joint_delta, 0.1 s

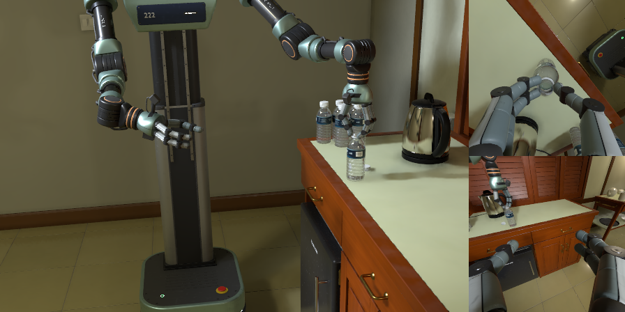R joints 30 -6 54 72 -66 0, 647 28 205, 33 91 -26, 94 -34 0, 90, tips 0 -55 145, 12 53 146, -12 53 146. L joints 34 32 58 26 -96 28, 549 513 150, 0 0 -100, -72 -70 0, 18, tips 0 18 146, 12 -16 147, -12 -17 147. Torso joints 890. Camera 2090 -8 642, -94 10 -33, 12 99 -4

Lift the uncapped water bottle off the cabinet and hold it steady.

R500500500500500500501t500500500i500500500m500500500 L501500498500501501484t500494497i500504498m500505498
